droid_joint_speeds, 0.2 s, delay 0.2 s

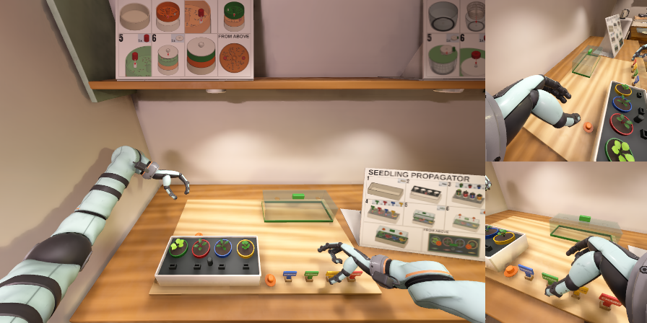R joints 9 90 -33 132 50 -22 91, 373 -238 110, 3 65 -76, 100 -4 1, 48, tips 13 -2 105, 13 80 105, 5 37 62. L joints 59 37 -10 54 127 -119 30, 565 225 201, -48 -45 -76, -76 64 10, 32, tips 12 -17 104, 18 -61 105, 4 -62 105. Torso joints 302. Base. Camera 120 0 596, 86 0 -50, 0 -100 0

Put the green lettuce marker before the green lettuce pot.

[-0.02, -0.01, 0.01, 0.01, -0.02, -0.01, 0.02, 0.40, 0.000, 0.000, 0.000, 0.000, 0.000, 0.000, 0.000, 0.000, 0.000, 0.00, 0.00, 0.00, 0.00, 0.00, 0.00, 0.00, 0.60, 0.000, 0.000, 0.000, 0.000, 0.000, 0.000, 0.000, 0.000, 0.000, 0.000, 0.000, 0.000, 0.00]
